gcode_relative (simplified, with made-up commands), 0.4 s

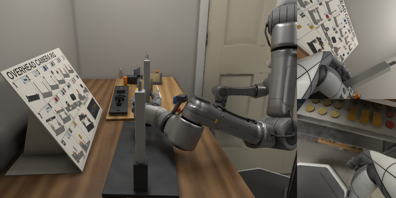R 300 -20 556, -62 1 -78, 73 36 -58, 104, tips 9 -10 133, 25 112 135, 7 113 135, -11 113 131. L 427 583 927, 52 -84 16, -85 -52 4, 15, tips 16 -33 134, 26 -63 136, 8 -64 135, -11 -47 60. Base. Camera 7 1220 1177, 51 -79 -33, -84 -54 0

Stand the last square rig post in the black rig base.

T2 G91 G1 X0.5 Y-0.1 Z-2.8 A0.0 B0.0 C0.0 S0.5
